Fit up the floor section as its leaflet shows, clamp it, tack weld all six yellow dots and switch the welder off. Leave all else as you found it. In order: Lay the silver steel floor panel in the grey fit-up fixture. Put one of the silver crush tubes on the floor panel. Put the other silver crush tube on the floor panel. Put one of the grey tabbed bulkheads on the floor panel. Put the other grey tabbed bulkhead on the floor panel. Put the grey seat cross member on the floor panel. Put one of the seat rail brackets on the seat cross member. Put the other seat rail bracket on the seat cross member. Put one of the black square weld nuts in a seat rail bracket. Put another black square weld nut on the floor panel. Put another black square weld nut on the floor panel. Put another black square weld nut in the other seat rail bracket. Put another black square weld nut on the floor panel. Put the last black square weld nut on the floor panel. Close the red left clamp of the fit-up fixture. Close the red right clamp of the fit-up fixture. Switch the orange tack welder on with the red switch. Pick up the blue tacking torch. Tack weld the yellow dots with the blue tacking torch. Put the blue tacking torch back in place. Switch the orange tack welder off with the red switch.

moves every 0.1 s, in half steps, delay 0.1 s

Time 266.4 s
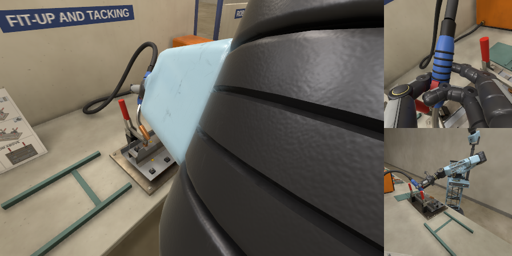C540 R458595417459551575590538523000t500456678i530511674m500474618r470505671e514517262

R497502508514484518500
R498500510513484520500
R500502509515484519500
R500502509515484519500
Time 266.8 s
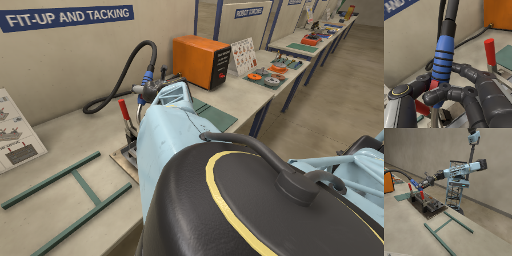C540 R458596419447541574582545534000t500456678i530511674m500474618r470505670e505539257

R503504507514488518500m500501501
R502500505509492511500
hold
hold
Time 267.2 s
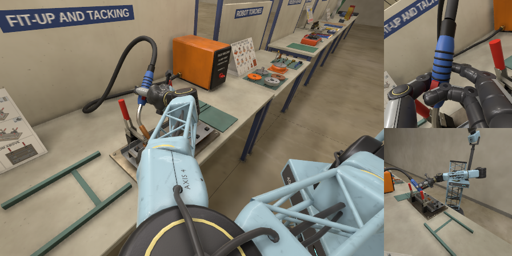C540 R457597420439531573576550542000t500456678i530511674m500475619r470505671e501552256

Rr500488495
hold
hold
hold
